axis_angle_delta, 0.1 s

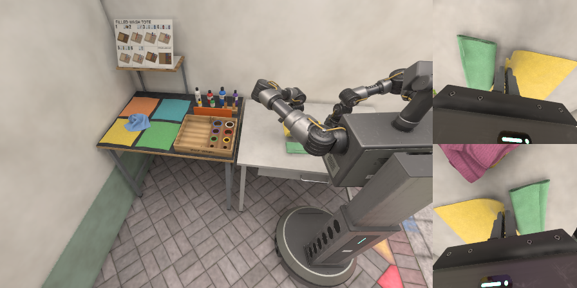R 449 -7 858, 4 12 -99, -99 11 -2, 4. L 471 199 858, 0 -12 -99, 99 -11 1, 4. Base. Camera -506 628 1855, 67 5 -74, 1 -100 -6

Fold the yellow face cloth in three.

right position: 1.4 -0.2 0.2; rotation: 0.16 0.98 -0.11 4.4; gripper: 0.2
left position: 1.6 -0.2 0.2; rotation: 0.13 0.98 -0.12 4.1; gripper: 0.2
base: 0.0 0.0 0.0
